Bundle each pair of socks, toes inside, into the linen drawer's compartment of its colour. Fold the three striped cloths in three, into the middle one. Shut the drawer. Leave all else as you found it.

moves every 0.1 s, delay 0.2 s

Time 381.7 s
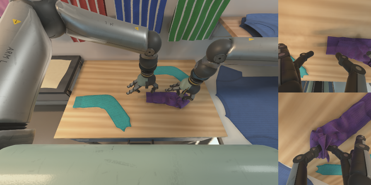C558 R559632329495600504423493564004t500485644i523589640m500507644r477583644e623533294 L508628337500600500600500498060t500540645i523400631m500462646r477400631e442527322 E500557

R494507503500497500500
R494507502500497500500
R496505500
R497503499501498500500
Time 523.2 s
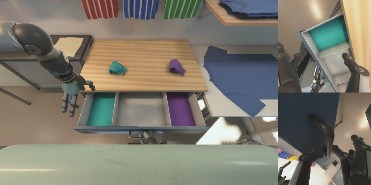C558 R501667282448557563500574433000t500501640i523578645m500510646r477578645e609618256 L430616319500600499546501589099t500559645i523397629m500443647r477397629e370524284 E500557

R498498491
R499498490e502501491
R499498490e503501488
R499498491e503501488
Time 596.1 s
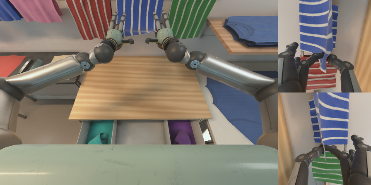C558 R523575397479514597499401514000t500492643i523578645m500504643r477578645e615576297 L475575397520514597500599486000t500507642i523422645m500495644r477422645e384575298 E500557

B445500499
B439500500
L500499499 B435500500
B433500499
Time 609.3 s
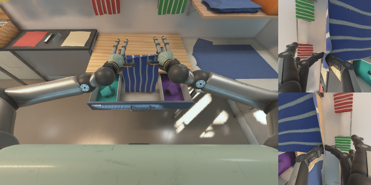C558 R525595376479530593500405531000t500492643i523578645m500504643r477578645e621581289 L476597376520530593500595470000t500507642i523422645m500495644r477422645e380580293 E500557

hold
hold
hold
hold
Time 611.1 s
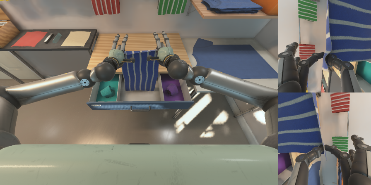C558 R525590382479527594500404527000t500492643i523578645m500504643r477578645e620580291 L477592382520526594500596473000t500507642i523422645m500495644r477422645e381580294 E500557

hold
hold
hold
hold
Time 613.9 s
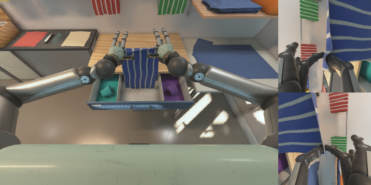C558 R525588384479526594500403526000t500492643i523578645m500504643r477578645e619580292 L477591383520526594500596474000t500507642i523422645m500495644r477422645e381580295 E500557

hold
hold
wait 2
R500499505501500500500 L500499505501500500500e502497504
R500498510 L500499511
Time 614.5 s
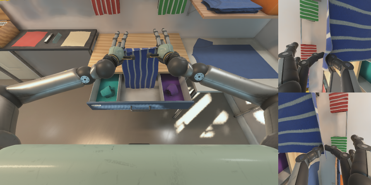C558 R525588384479526594500403526000t500492643i523578645m500504643r477578645e619580292 L477591383520526594500596474000t500507642i523422645m500495644r477422645e381580295 E500557

R500498513501500500500 L500499513501500500500
R500498513 L500499512
R500498511501500500500 L500498512501500500500
R500498511 L500498512
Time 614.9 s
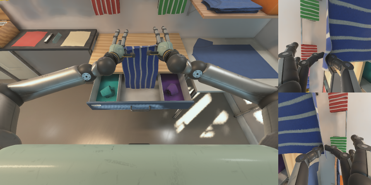C558 R525588389479525595500403525000t500492643i523578645m500504643r477578645e618580294 L476590389520525595500597475000t500507642i523422645m500495644r477422645e383579296 E500557

R500498512501500500500 L500498512501500500500
R500498512e495497506 L500498512501500500500
R500498512501500500500 L500498512501500500500
R500498512 L500498512501500500500
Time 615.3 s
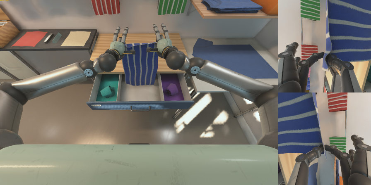C558 R525587395479523595500403524000t500492643i523578645m500504643r477578645e616580296 L477590395520523595500597476000t500507642i523422645m500495644r477422645e385580298 E500557

R500499512501500500500 L500499511501500500500
R500498511 L500499511
R500500506 L500500507
R500503500 L500502500
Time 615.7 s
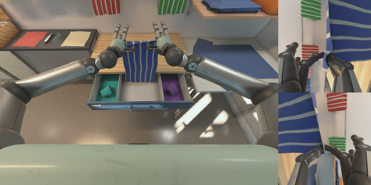C558 R525587401479522595500403523000t500492643i523578645m500504643r477578645e614580298 L476590400520522595500597477000t500507642i523422645m500495644r477422645e387580300 E500557

R500506493 L499506493e498499499
R500508487499500500500 L499508487499500500500
R500509485498500500500 L500509485498500500500
R499510485498500500500 L501510484497500500500
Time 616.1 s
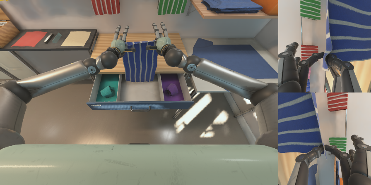C558 R525589400479523595500403523000t500492643i523578645m500504643r477578645e614580297 L476592399520523595500597477000t500507642i523422645m500495644r477422645e386580299 E500557

R500510486498500500500 L500510485
R500510485497500500500e504500496 L500510485498500500500
R500512483497500500500 L500512483497500500500
R500514481497500500500 L500513481496500500500
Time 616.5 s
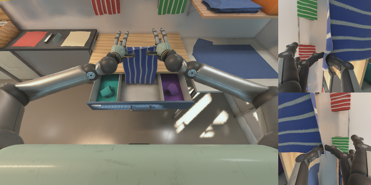C558 R525595393479527594500404527000t500492643i523578645m500504643r477578645e616582294 L477597393520526594500596473000t500507642i523422645m500495644r477422645e384581297 E500557

R500515480497500500500 L500515480497500500500
R500514480497500500500 L500514481497500500500e497502496
R500514481496500500500 L500515481496500500500e497502496
R500515480496500500500 L500515480496500500500
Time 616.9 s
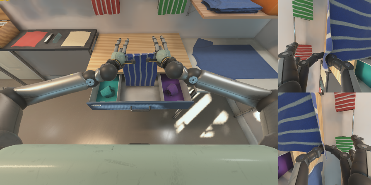C558 R525601385479531593500405532000t500492643i523578645m500504643r477578645e618583291 L477604385521531593500595468000t500507642i523422645m500495644r477422645e383583294 E500557

R500515481497500500500 L500515480497500500500
R500516480497500500500 L500515480497500500500
R500515480496500500500 L500515480497500500500
R500515480496500499500e503501496 L500515480496500500500
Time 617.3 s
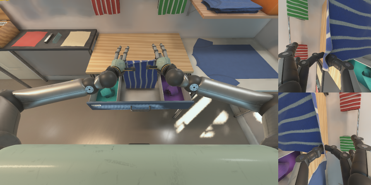C558 R525608377479536591500407537000t500492643i523578645m500504643r477578645e620585288 L477610377521536591500593463000t500507642i523422645m500495644r477422645e381584292 E500557

R499515481497500500500 L500515481496500500500
R500515481497500500500 L500515480497499500500
R500515481496500500500 L500515480497499500500e501501500
R500515480496500500500 L501515480497500500500
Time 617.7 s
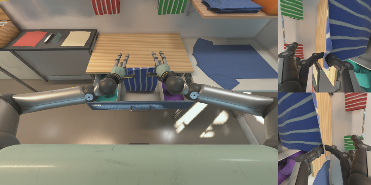C558 R525615369479541589500409542000t500492643i523578645m500504643r477578645e621586286 L476617369520541589500591458000t500507642i523422645m500495644r477422645e380586290 E500557

R500515480497500500500 L500515481497500500500
R500514481497500500500 L500514481497500500500
R499508488 L500508487498500500500
hold
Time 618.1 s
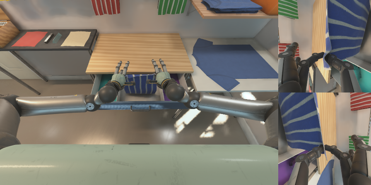C558 R525622361479545586500412547000t500492643i523578645m500504643r477578645e622588284 L477624361520545587500589454000t500507642i523422645m500495644r477422645e381587289 E500557

hold
R500500499
hold
hold
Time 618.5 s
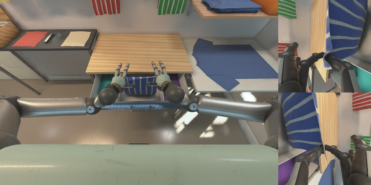C558 R525623360479546586500412547000t500492643i523578645m500504643r477578645e622588284 L477625360520546587500588453000t500507642i523422645m500495644r477422645e381587289 E500557

hold
hold
hold
hold
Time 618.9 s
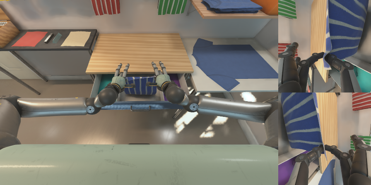C558 R525623360479546586500412547000t500492643i523578645m500504643r477578645e622588284 L477625360520546587500588453000t500507642i523422645m500495644r477422645e381587289 E500557

hold
hold
hold
hold
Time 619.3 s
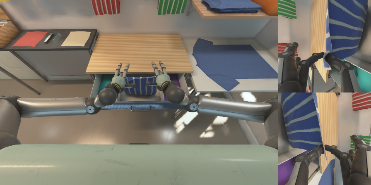C558 R525623360479546586500412547000t500492643i523578645m500504643r477578645e622588284 L477625360520546587500588453000t500507642i523422645m500495644r477422645e381587289 E500557

hold
hold
hold
hold
hold
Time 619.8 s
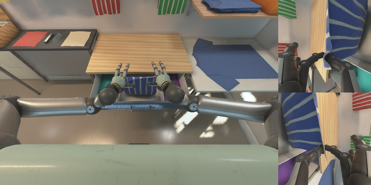C558 R525623360479546586500412547000t500492643i523578645m500504643r477578645e622588284 L477625360520546587500588453000t500507642i523422645m500495644r477422645e381587289 E500557

R499503502499500500500 L501504502499500500500
R499508507498500500500 L501508507498500500500
R500512511498500500500 L500511512498500500500
R500513514498500500500 L500512514498500500500
R500513515498500500500e495501505 L500513514498500500500e503503501
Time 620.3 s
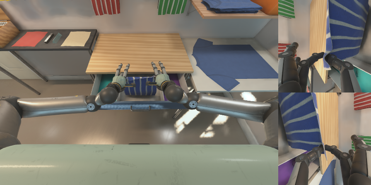C558 R525626364479548585500413549000t500492643i523578645m500504643r477578645e621589284 L477628363520548586500587451000t500507642i523422645m500494644r477422645e381589288 E500557

R500512515498500500500 L499513515498500500500e503502502
R500512516 L500513516498500500500
R500513515498500500500 L500513515498500500500m500536474
R501513515498500500500 L500512515498500499500
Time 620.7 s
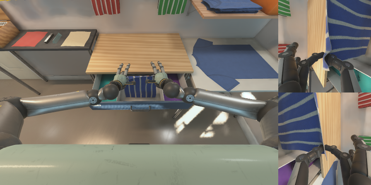C558 R525632371479550584500414551000t500492643i523578645m500504643r477578645e619590286 L477634371520550584500586449000t500507642i523422645m500494644r477422645e383590289 E500557

R500512516498500500500 L500512515498500499500
R500512516498500500500 L500512515498500500500
R500512516498499500500 L500513516
R500512515498500500500 L500513515498500500500e508502507
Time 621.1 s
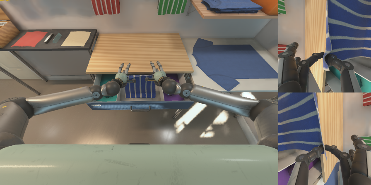C558 R525638378479553582500416554000t500492643i523578645m500504643r477578645e616592288 L477640378520553583501584446000t500507642i523422645m500494644r477422645e386593290 E500557

R500512515e491502509 L500512515
R499512515499500500500 L500511515498500500500
R500512516498500500500 L500512516
R500512515498500500500 L500512516498500500500
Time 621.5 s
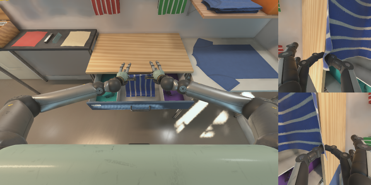C558 R525642385479554581500417555000t500492643i523578645m500504643r477578645e613593290 L476645384520554581501583444000t500507642i523422645m500494644r477422645e388593292 E500557

R500512515498500500500 L499513515
R500512515498500500500 L500512515498500500500
R500512516 L500512515
R500512516498500500500 L500512516498500500500
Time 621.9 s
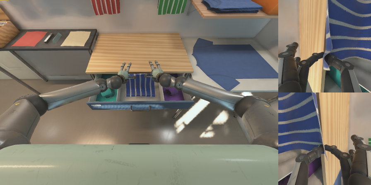C558 R525649393479557579500419558000t500492643i523578645m500504643r477578645e607595294 L476652392520557580500581442000t500507642i523422645m500495644r477422645e394596295 E500557

R500511515 L500512515e513500509
R500508511499500500500 L500507511499500500500
R500505507499500500500 L500504508499500500500
R499502505499499500500 L500503505
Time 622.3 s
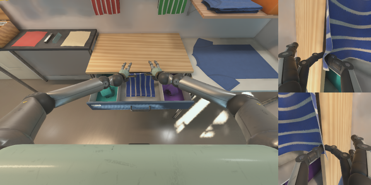C558 R525655399479559578500420560000t500492643i523578645m500504643r477578645e603597296 L477657399520559578500580440000t500507642i523422645m500495644r477422645e398596298 E500557

R500502505499500500500 L499502504499500500500
R501501504 L500501503
hold
hold
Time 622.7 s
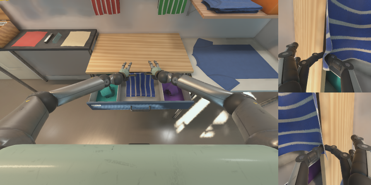C558 R525656402479560577500421562000t500492643i523578645m500504643r477578645e601597297 L476658401520560577500579439000t500507642i523422645m500495644r477422645e400597299 E500557

hold
hold
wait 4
R500503496e499498502 L500503496
R500508493 L500508493
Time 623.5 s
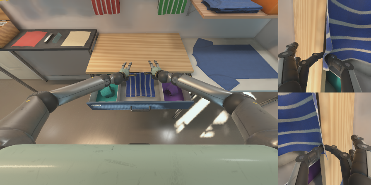C558 R525656402479560577500421561000t500492643i523578645m500504643r477578645e601597297 L477658401520560577500579439000t500507642i523422645m500495644r477422645e400597299 E500557

R500511490499500500500 L500511490499500500500
R500513487498500500500 L500512488498500500500
R500513485498500500500 L500512487498500500500
R500514484498500500500 L499512486498500500500
